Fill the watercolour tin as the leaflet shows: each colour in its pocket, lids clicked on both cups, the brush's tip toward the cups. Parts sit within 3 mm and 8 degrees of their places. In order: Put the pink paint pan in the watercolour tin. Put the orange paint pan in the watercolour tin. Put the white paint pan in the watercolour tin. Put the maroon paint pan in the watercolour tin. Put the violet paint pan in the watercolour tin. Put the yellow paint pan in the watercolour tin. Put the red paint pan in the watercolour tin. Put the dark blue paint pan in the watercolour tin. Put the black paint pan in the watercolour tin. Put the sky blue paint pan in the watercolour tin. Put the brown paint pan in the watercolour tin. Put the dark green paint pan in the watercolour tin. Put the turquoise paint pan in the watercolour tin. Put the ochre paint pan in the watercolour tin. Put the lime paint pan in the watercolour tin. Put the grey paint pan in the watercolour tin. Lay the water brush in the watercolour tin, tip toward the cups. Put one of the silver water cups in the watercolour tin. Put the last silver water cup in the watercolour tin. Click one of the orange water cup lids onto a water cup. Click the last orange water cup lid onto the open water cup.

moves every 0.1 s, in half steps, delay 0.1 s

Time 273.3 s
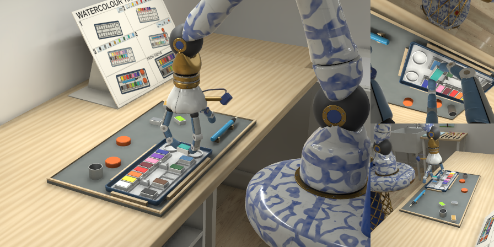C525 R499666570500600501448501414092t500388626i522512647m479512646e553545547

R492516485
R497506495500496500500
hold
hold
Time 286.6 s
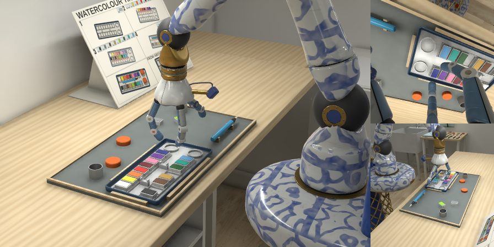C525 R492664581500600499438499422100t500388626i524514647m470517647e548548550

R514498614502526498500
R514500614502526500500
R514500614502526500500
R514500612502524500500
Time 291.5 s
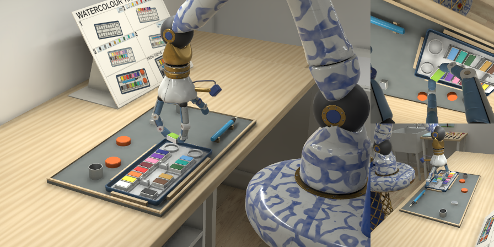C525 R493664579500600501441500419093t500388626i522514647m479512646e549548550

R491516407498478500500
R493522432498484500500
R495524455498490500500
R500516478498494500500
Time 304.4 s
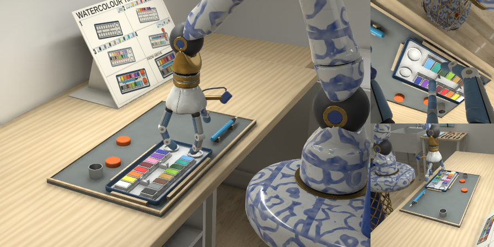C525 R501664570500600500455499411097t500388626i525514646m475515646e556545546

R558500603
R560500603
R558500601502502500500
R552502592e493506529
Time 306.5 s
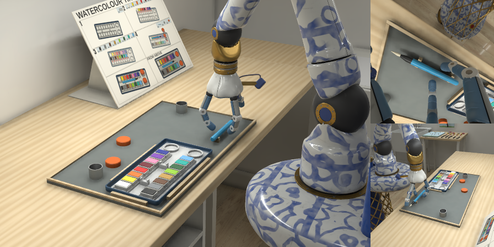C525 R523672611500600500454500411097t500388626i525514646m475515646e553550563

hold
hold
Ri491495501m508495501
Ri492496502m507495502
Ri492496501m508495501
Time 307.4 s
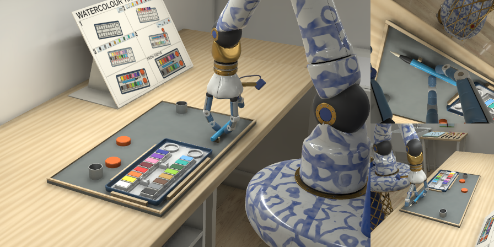C525 R523672611500600500454500411079t500388626i514508647m487508647e553550563

Ri496498499m502499499
Ri495497498m503498499
Ri494497498m504498499
Ri493498498m505498499
Ri493499497m506499498
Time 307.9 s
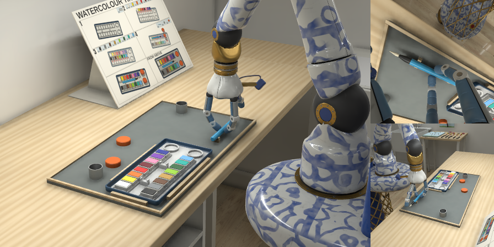C525 R523672611500600500454500411077t500388626i512506647m487506647e553550563

R500496500i492500497m506500498
R500476500
R498456498
R485450479
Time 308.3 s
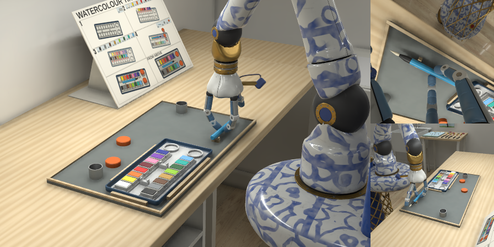C525 R523669611499600500454500411077t500388626i512506647m488506647e555548561

R469458456
R449476431
R435490412
R428498405
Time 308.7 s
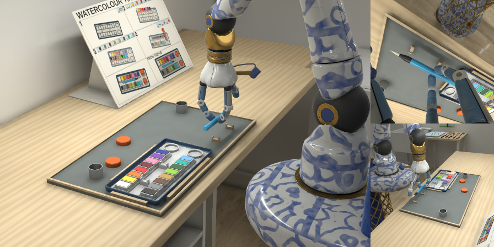C525 R517662602499600501454500411077t500388626i511507647m488506647e557546555

R427500403
R428500405
R427500405
R428500405
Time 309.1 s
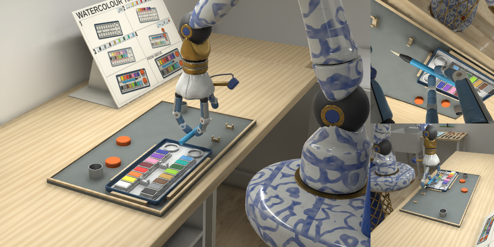C525 R502662582500600501454501411077t500388626i511507647m488506647e554546549

R430502405
R437506415
R445514428
R460520449
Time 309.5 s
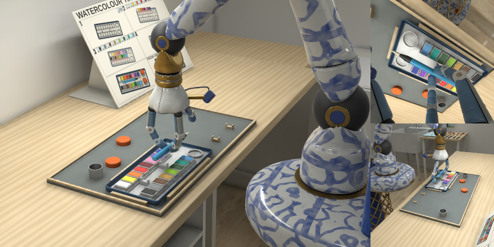C525 R488663563500600500454501411077t500388626i511507647m488506647e548547545

R473520467
R487514482
hold
hold
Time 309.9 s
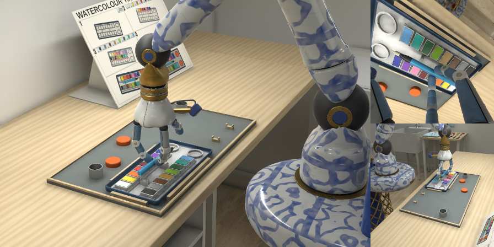C525 R482666555500600500454500411077t500388626i511507647m488506647e542549544

hold
hold
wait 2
R500502500
R500506498500496500500
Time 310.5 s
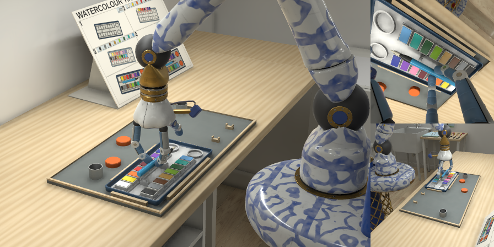C525 R482667555500600500454500411077t500388626i511507647m488506647e542549544

R502508498
R502508500500496500500
R502508500
R502508500
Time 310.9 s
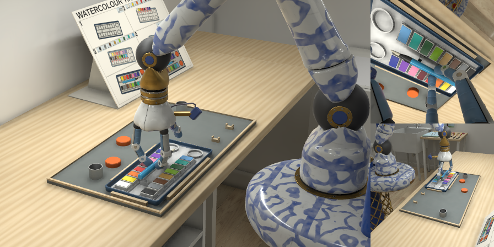C525 R482668554500600500456500410077t500388626i511507647m488506647e542550544

R500508500
R500506500
R500504500
hold
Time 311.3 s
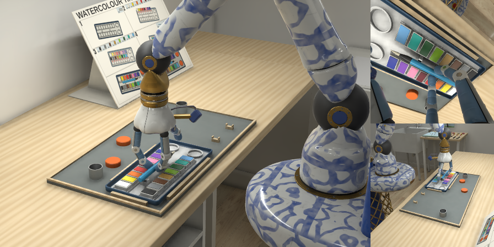C525 R482670554500600500456500410077t500388626i511507647m488506647e541550544

hold
hold
Ri508504499m492505500
Rm492504499
Ri508504499m492504499
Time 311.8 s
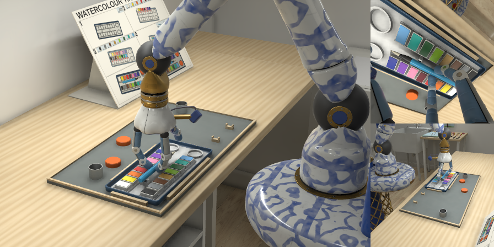C525 R482670554500600500456500410078t500388626i512507647m486507647e540550544

Ri505503501m496502500
Ri501501501m500501500
Ri499500501m502500500
hold
hold
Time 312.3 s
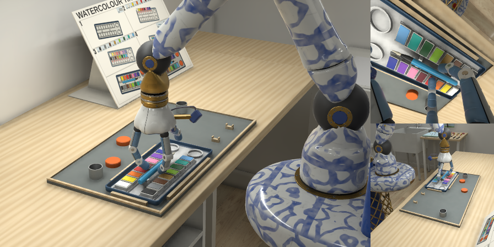C525 R482670554500600500456500410088t500388626i519511647m481511646e540550544

hold
R500476500t500534520i507504500m493505500
R496456499t500541520
R474460500t500535514
R441480500t500521503
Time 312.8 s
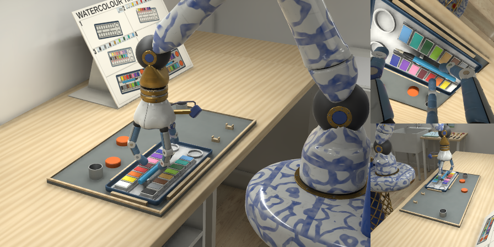C525 R482665554500600500456500410076t500415643i523513647m477514646e543549544

R407494501t500516501
R387498500t500517500m499500500e421546501
R389502500t500517500
R403508498t500515500
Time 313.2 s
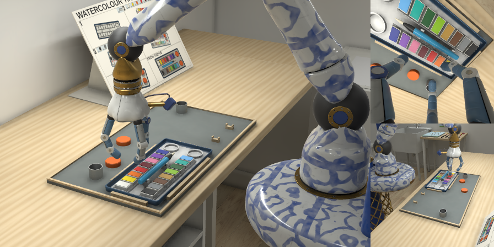C525 R465663554500600500456500410063t500441647i525515647m474515646e532555544

R429510500502500502500t500512500
R453510500t500512500
R476508500t500512500
R490504500t500512500
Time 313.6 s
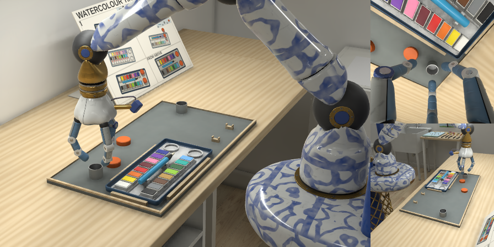C525 R449665554501600500456500410052t500458647i525515647m474515646e521564545

Rt500505499i492495497m509495497
R500498500t500501500i501500500m500499500
Rt500502500i502501500m499501500
Rm496502501
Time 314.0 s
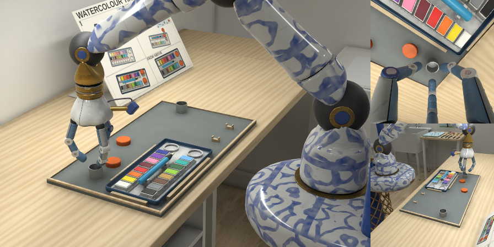C525 R448665554500600500456500410039t500468646i522513646m478513645e520565545

R500502500
R500508500
R500518498
R500524498
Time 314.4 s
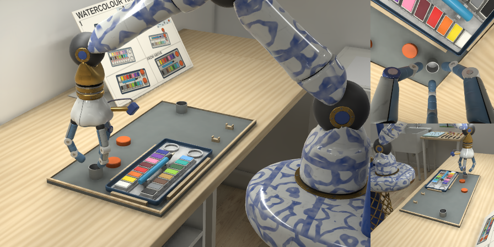C525 R448666554500600500456500410044t500470646i526515646m475514646e520565545

R500526500
R502520500
R502512500
R500504500
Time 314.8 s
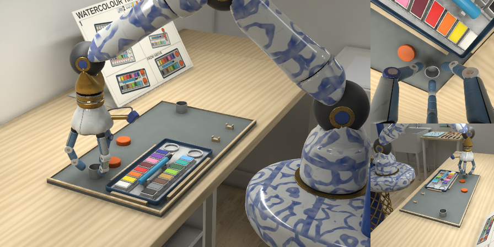C525 R448671554500600500456500410044t500470646i526515646m475515646e518566545

hold
R500500500
hold
Rt500502500i498499500m501499500
Rt500504500i496498500m503498500
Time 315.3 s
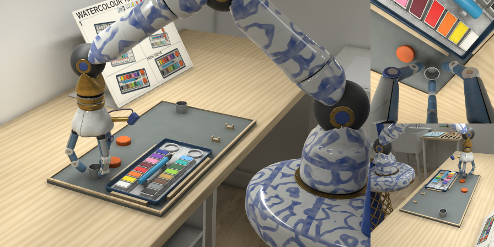C525 R448671554500600500456500410044t500470646i526515646m475515646e518567545

Rt500504500
Rt500504500i496498500m503498500
Rt500504500i496498500m503498500
Rt500504500i496498500m503498500
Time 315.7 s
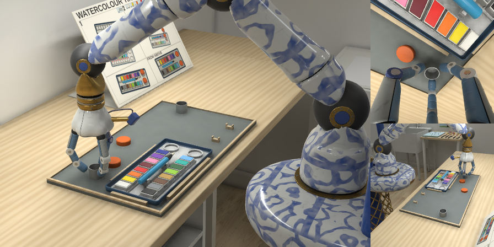C525 R448671554500600500456500410035t500475646i522513646m478512646e518567545

Rt500504500i497498500m503498500
Rt500501500m501500500
Rt500505498i493496497m507497497
Rt500510495i487492493m513493494
R500496500t500512494i484491491m515491492
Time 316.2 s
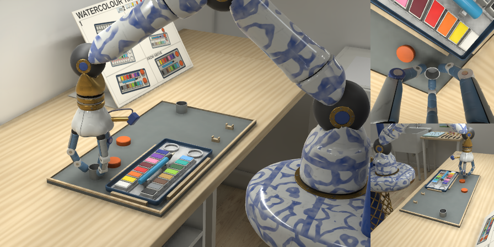C525 R448671554500600500456500410029t500478646i519511647m480511646e518567545

R500470500t500511495
R504446503i486492493m514492493
R520450515
R541470531
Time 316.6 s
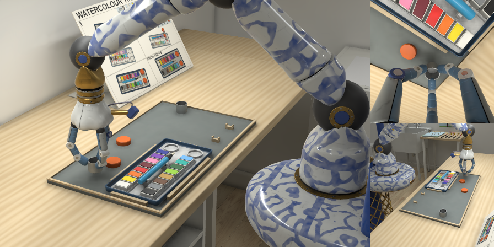C525 R448666554500600500456500410026t500480645i517511646m481510645e520564545

R563488549
R581494562
R588498567
R590500568
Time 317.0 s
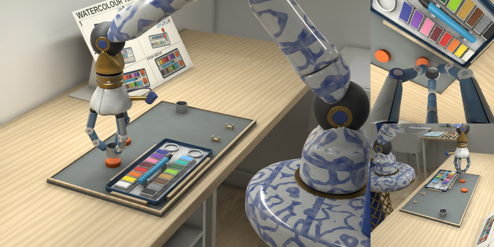C525 R460662563499600500456500410026t500480645i517511646m481510645e529557548

R588500567
R588500567
R579508560
R567516552
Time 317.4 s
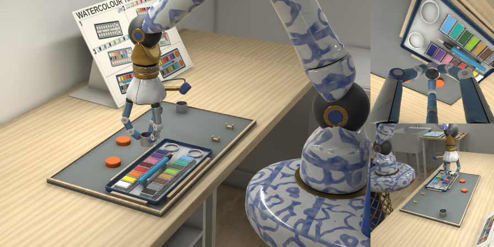C525 R478662577499600500456500410026t500480645i517511646m481510645e541552552

R547524536
R531526523500500498500
R516518513
R505506505
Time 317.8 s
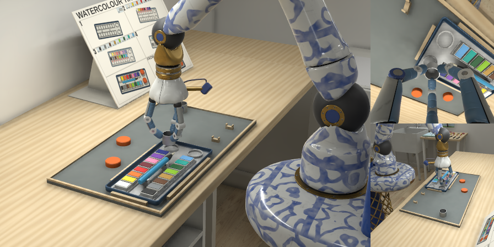C525 R489666586500600500456500410026t500480645i517511646m481510645e544551555

R502500500
hold
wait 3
R500502502
R502506502
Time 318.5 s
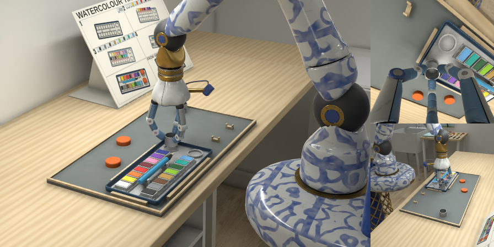C525 R490667586500600500456500410026t500480645i517511646m481510645e544551555

R502510502
R502510502
R500508502
R500508500
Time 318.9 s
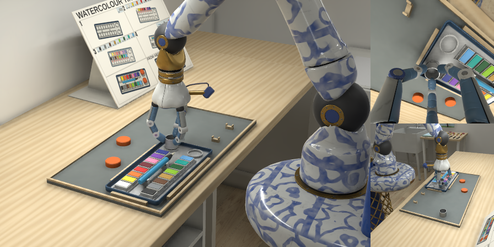C525 R490669587500600500456500410026t500480645i517511646m481510645e543551556

R500506500
R500506500
hold
hold
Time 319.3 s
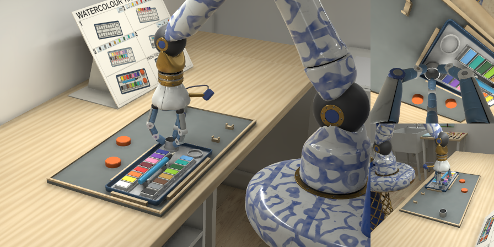C525 R490670587500600500456500410026t500480645i517511646m481510645e542552557

hold
Rt500506498i493495497m508495497
Rt500501500i499499500m501500500
Rt500499500i501500500m499500500
Rt500499500i501501500m499501500
Rt500498499i501501499m498501499
Rt500498500i502501500m498501500
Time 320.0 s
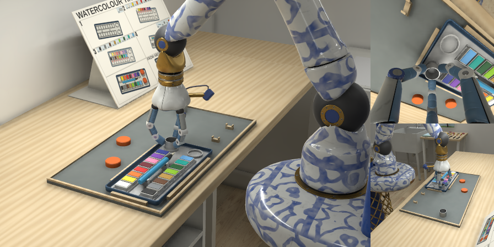C525 R490670587500600500456500410030t500477646i519512646m479512646e542552557

Rt500494500i505503500m495503500
Ri506503501
Rt500495501m497502501
hold
R500490500
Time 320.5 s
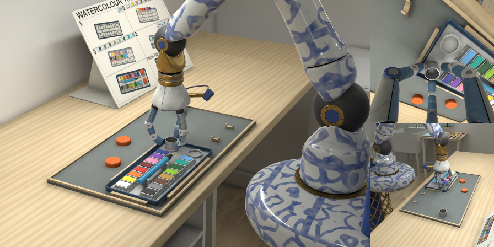C525 R490670587500600500456500410042t500472646i525514646m475514646e542552557

R500468500
R502458512
R504470537
R507486570
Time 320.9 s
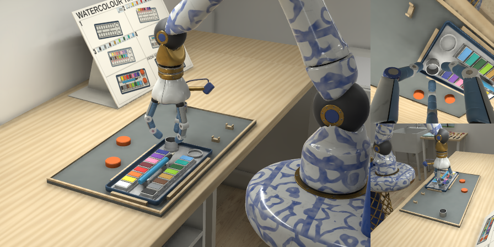C525 R490665588500600500456500410043t500470647i525515647m474515647e545550555

R510496601
R513498618e482528550
R512500624500500500500
R512500624
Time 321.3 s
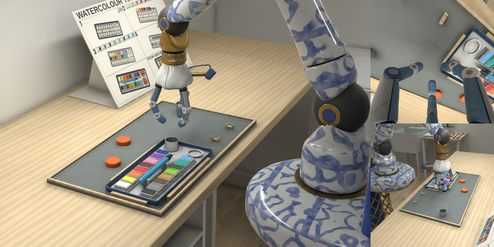C525 R492663610500600500456500410043t500470647i525515647m474515647e542556566

R512500626
R511502617
R509504603
R509506583
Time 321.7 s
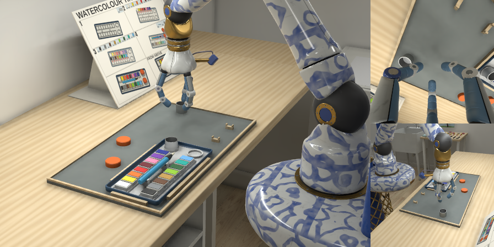C525 R494664632500600499456499410043t500470647i525515647m474515647e540563577

R504506560
R502506535
R501504516
hold
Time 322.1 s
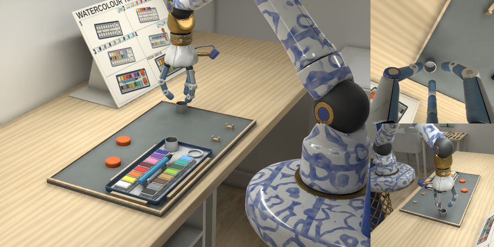C525 R495665645500600499456500410043t500470647i525515647m474515647e539569585

hold
hold
hold
R498510500
